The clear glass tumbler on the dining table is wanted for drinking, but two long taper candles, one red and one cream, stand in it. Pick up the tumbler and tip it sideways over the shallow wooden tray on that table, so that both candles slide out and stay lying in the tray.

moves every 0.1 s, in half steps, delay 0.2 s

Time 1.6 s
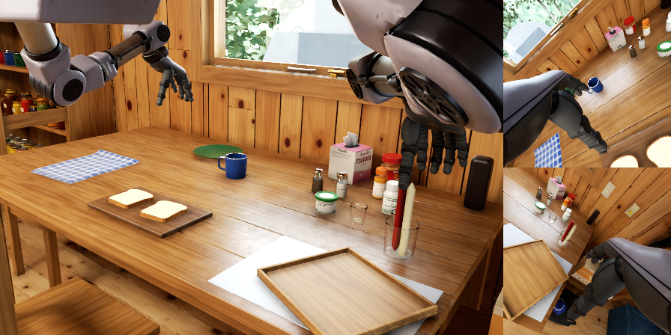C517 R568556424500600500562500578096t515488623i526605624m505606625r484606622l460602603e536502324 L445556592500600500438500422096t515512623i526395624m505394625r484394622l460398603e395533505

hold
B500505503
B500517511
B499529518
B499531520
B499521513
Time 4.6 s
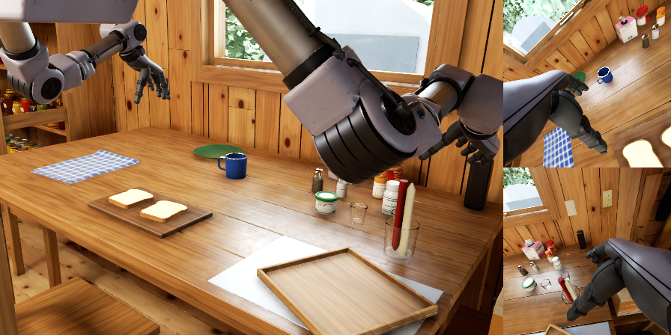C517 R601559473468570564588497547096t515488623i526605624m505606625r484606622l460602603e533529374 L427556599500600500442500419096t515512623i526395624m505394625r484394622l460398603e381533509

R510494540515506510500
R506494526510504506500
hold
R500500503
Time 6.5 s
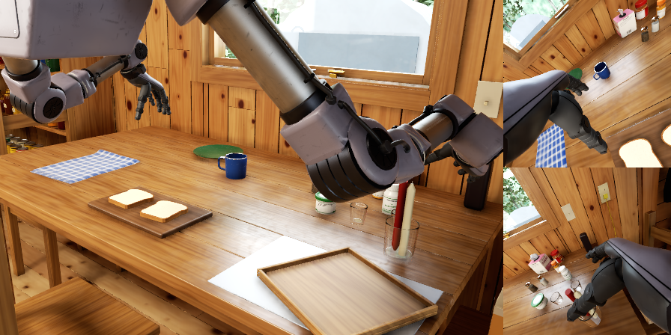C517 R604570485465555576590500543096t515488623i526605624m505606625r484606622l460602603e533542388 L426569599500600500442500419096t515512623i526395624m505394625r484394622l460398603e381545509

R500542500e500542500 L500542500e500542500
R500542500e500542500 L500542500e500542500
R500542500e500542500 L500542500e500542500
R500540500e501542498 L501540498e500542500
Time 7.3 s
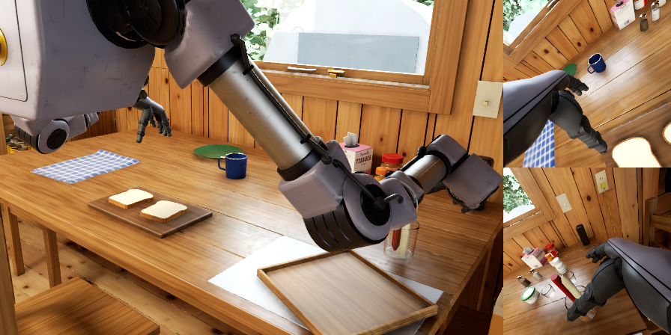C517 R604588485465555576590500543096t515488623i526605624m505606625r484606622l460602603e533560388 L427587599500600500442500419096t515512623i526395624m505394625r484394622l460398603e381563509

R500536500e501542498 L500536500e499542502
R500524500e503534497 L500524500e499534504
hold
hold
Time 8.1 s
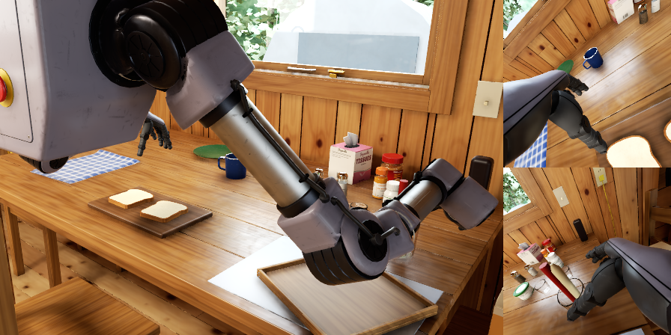C517 R604597485465555576591500543096t515488623i526605624m505606625r484606622l460602603e533571388 L427597599500600500442500419096t515512623i526395624m505394625r484394622l460398603e381574509

R492532525
R485550540
R480564551
R477568554
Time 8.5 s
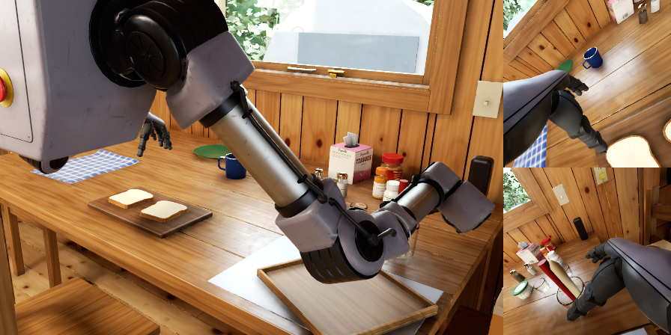C517 R603601487464555576590500543096t515488623i526605624m505606625r484606622l460602603e532572391 L427597599500600500442500419096t515512623i526395624m505394625r484394622l460398603e381574509

R476566553
R480556546
R483544535
R489528525
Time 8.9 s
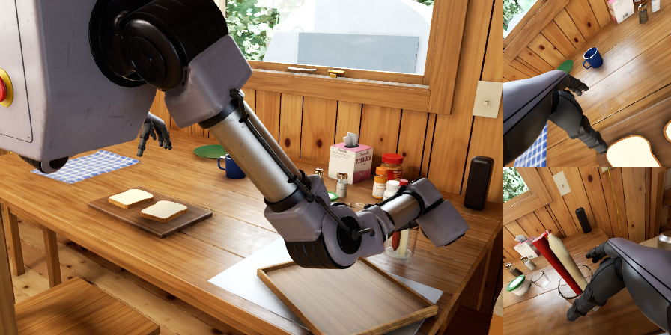C517 R598614498464555576590500543096t515488623i526605624m505606625r484606622l460602603e528575404 L427597599500600500442500419096t515512623i526395624m505394625r484394622l460398603e381574509

R494518513
R498508506
R499504502
hold
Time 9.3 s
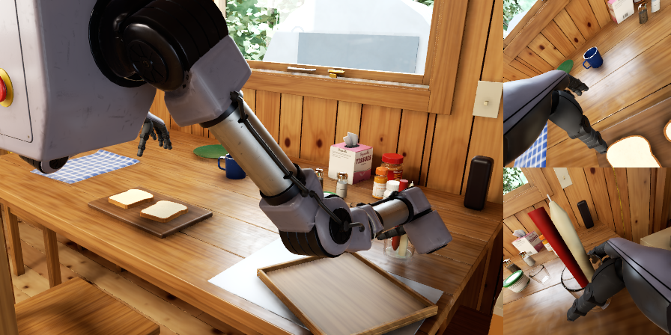C517 R596621504464555576590500543096t515488623i526605624m505606625r484606622l460602603e527574411 L427597599500600500442500419096t515512623i526395624m505394625r484394622l460398603e381574509

Rt500502501i500499501m500498500r500498500l500499501
R500500500t500505501i500495501m500495500r500495500l501497502
Rt500504501i500499500m500495500
Rt500504501i500502499m500495500r500495500l501497501
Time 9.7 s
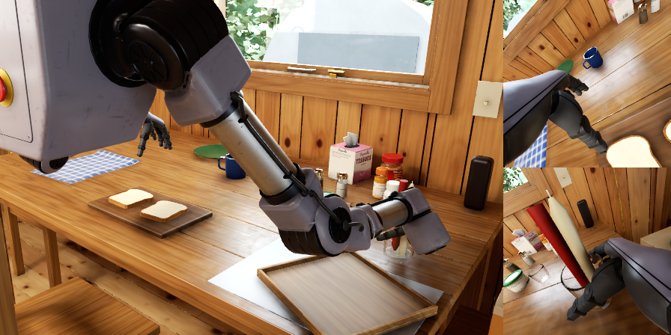C517 R596622504465555576590500543096t515488623i526605624m505606625r484606622l460602603e527574411 L427597599500600500442500419096t515512623i526395624m505394625r484394622l460398603e381574509

Rt500506500m500495500r500495500l501496502
Rm500495500r500495500l501495502
Rt500504500m500495500r500495500l501495502
Rt500505500m500495500r500495500l501497501
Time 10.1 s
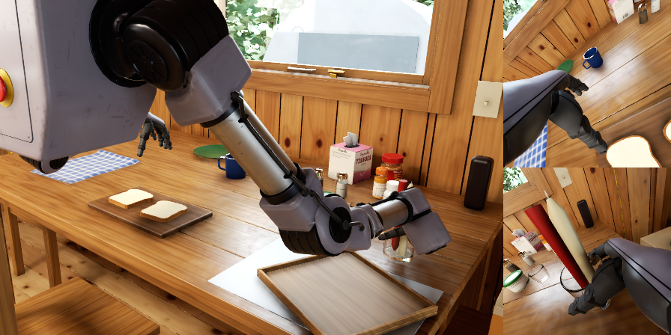C517 R596621504465555576590500543088t515496625i525601626m505598625r485598622l462595607e527574411 L427597599500600500442500419096t515512623i526395624m505394625r484394622l460398603e381574509

Rt500505500m500495500r500495500l500498501
Rt500505500m500495500r500495500l501496501
Rt499500500m500495500r500495500l502493501
Rm500495500r500495500l502493501
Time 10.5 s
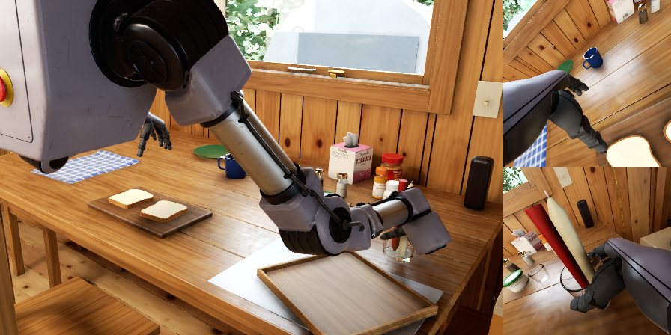C517 R596621504465555576590500543080t515501624i526602626m505592625r485592622l463591608e527574411 L427597599500600500442500419096t515512623i526395624m505394625r484394622l460398603e381574509

Rt500499500m500495500r500495500l501495500
Rt500508501i500499501m500499500r500503500l499505500
Rt501523499i500491502m500496499l498508499
Rt502537496i499484503m500492499
Rt502538495i499483503m500488499 L500500500
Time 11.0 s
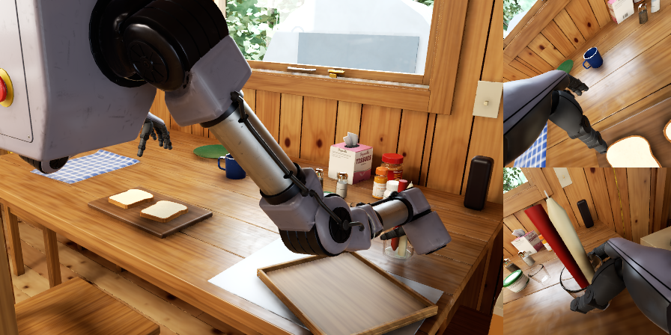C517 R596622504465555576590500543079t515501624i525601626m505588625r486587622l464585610e527574411 L427597599500600500442500419096t515512623i526395624m505394625r484394622l460398603e381574509

Rt502537494i499484502m500484498l500499500
Ri499484502r500498500l500498501
R500494500t502539493
R501484498i500488501
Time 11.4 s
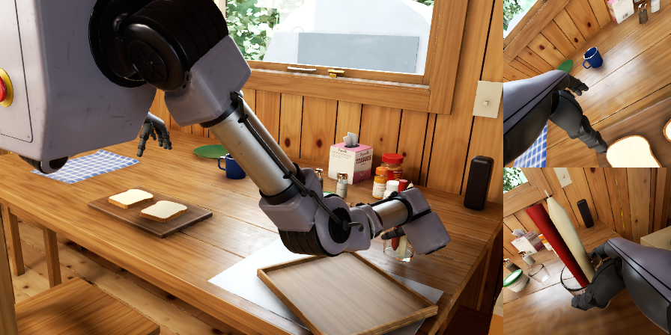C517 R595622504464555576590500543072t515505625i525596627m505589625r485591622l463590609e527574411 L427597599500600500442500419096t515512623i526395624m505394625r484394622l460398603e381574509

R503468500
R502452501500500500500i500489501m500484498r500495500
R502436501
R502432501
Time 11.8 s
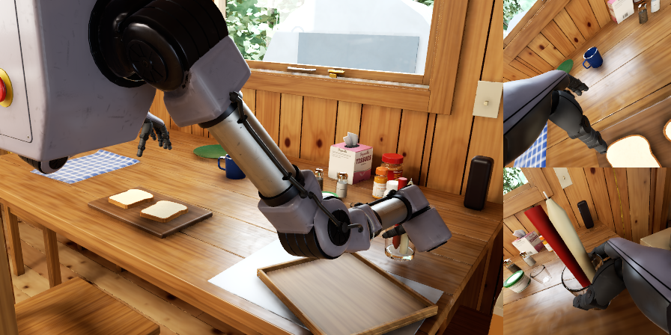C517 R595619504464555575591500543070t513506625i525593627m505590625r485590622l463589609e526575410 L426597599500600500442500419096t515512623i526395624m505394625r484394622l460398603e381574509

R502446501t506537494i500489502m500483498r500494500
R502462501
R500480500
Rt504538493i499487501m500484498r500497500
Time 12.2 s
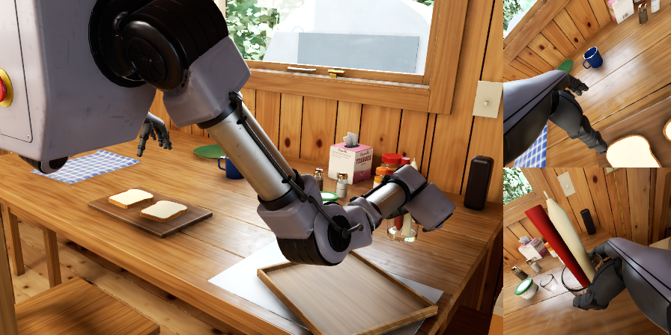C517 R595606504465555575591500542070t513506625i525594627m505590625r485589622l463589609e526575407 L427597599500600500442500419096t515512623i526395624m505394625r484394622l460398603e381574509

hold
hold
R494496495500498500500
R480492486500494500500
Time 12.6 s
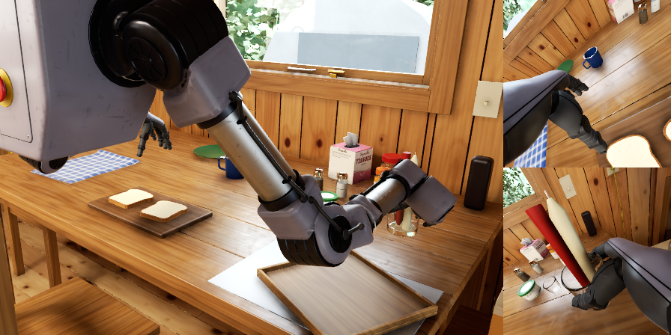C517 R595604504464555575590500543070t515506625i525593627m505589625r485588622l463589609e526576406 L427597599500600500442500419096t515512623i526395624m505394625r484394622l460398603e381574509

R463488469500486500500i500490502r500496500
R452486451500480500500
R447488429500474500500
R446492415501470498500
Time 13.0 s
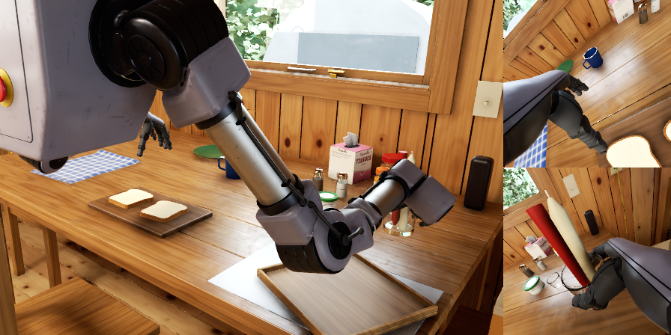C517 R591603501461555574588500547070t515506625i525594627m505589625r485589622l463589609e525577401 L427597599500600500442500419096t515512623i526395624m505394625r484394622l460398603e381574509

R448496406502468501500i500486501r500497500
R448498403500466500500
R454500406498466496500i500488501r500497500
R457502406493466489500i500491501r500496500
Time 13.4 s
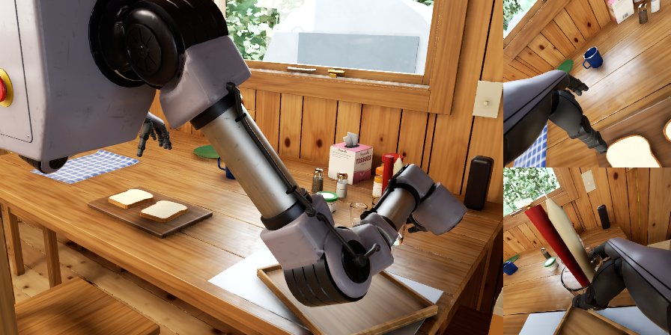C517 R579601484447555564577500563071t514506625i525594627m505589625r485589622l463589609e527575379 L426597599500600500442500419096t515512623i526395624m505394625r484394622l460398603e381574509

R472506416489472482500
R485510432487480476500
R492510448485484469500i500491502r500496500
R494510461484488466500i500490502r500496500
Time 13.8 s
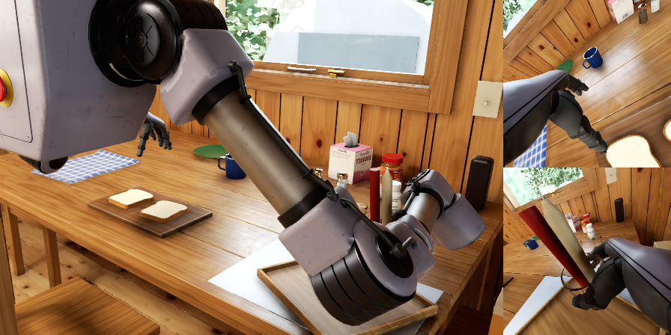C517 R570603464439562549562498579070t514506625i525593627m505589625r485589622l463589609e532564359 L427597599500600500442500419096t515512623i526395624m505394625r484394622l460398603e381574509

R496510473484492466500
R497510482484494466500t505538493i500487501r500496500
R496508489486496464500i500487501r500497500
R495508493486496464500i500488501r499497500
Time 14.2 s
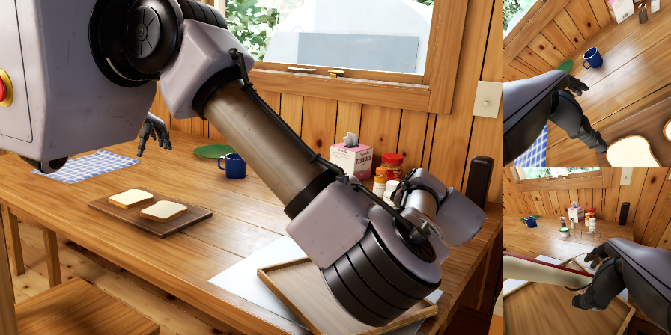C517 R569605455451578538554494584071t514506625i525595627m505589625r485589622l463589609e533557350 L427597599500600500442500419096t515512623i526395624m505394625r484394622l460398603e381574509

R491510498486498464500i500490501r499497500
R492510501486500464500i500491502r499497500
R492508504486500464500t502537494i501491502r499497500
R492508504486500464500i500489502r499497500
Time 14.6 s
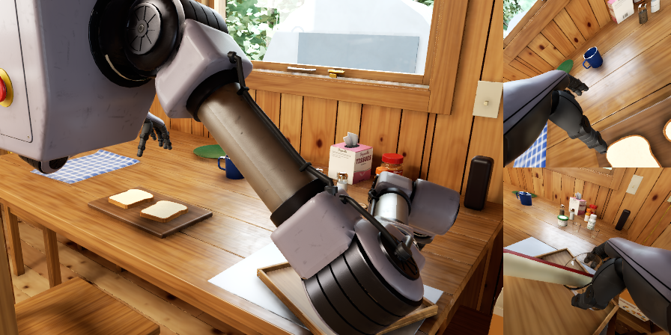C517 R569609453475593526549489587070t516506625i525593627m505589625r485589622l463589609e527562349 L427597599500600500442500419096t515512623i526395624m505394625r484394622l460398603e381574509

R490510505487500463500i500487501r499497500
R488512505487500463500i500487501r499497500
R486514507486498464500t503538493i501489501r499497500
R488516505486500464500i501491501r499497500
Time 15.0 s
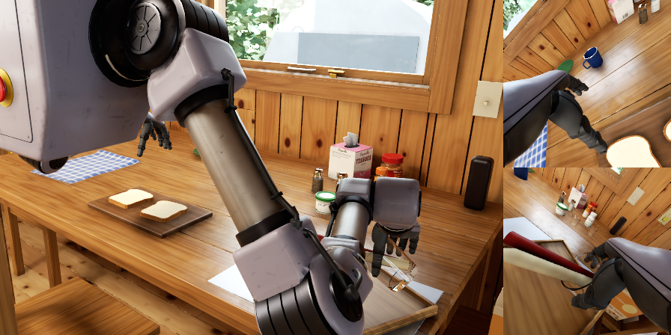C517 R568611453501599516546485588071t515506625i525594627m505589625r486588622l463589609e515574354 L427597599500600500442500419096t515512623i526395624m505394625r484394622l460398603e381574509

R488516505484500463500i501491501r499497500
R486518507484500463500i501491501r499497500
R486518507487500463500i501491501r499497500
R486520507487500463500i501491502r499497500
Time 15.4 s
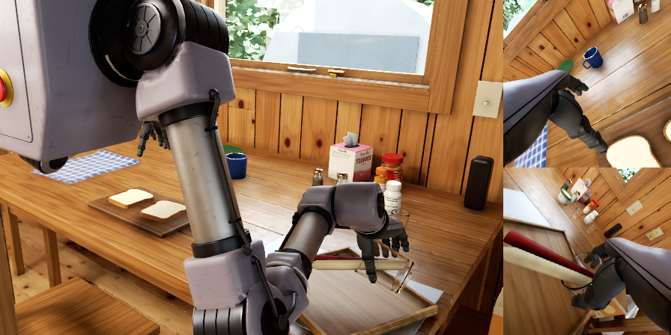C517 R566614453527596506541483589070t515506625i525593627m505589625r485588622l463589609e497585364 L427597599500600500442500419096t515512623i526395624m505394625r484394622l460398603e381574509

R488518505484500463500t502537494i501491502r499497500
R489514504484500463500i501490502r499497500
R493508502486500464500t501537493i501488501r499497500
R497504500486500464500i501488501r499497500
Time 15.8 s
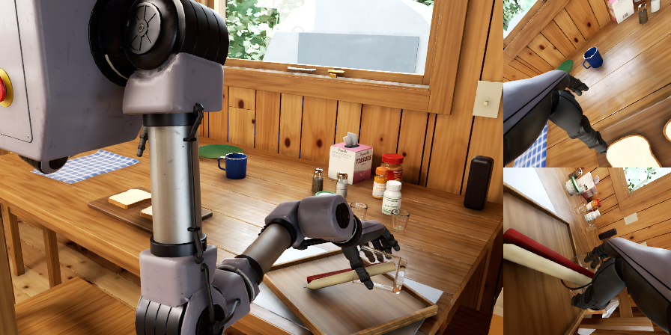C517 R564618454552585497537481591071t516506625i525595627m505589625r485588622l463589609e478590375 L426597599500600500442500419096t515512623i526395624m505394625r484394622l460398603e381574509

R515500495486500464500i501489501r499497500
R534500487487498466500i501491501r499497500
R551500480491498474500i501491502r499497500
R558498478493500484500i501491502r499497500
